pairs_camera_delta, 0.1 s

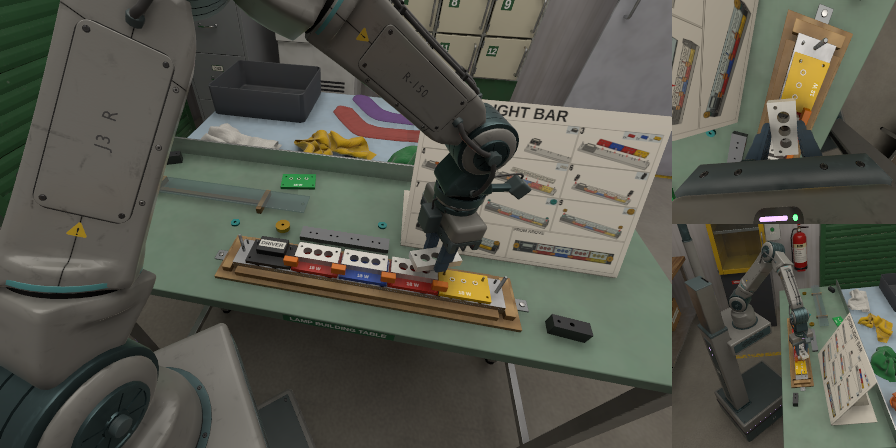R 173 54 548, -1 71 71, 19 69 -69, 35. Base. Camera 509, 1 -71 -71

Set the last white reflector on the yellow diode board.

position x=+40 y=+11 z=-6 rotation rx=-0.3 ry=+10.8 rz=+10.0 grip=-11 | base forward=+0 left=+0 turn_left=+0.0
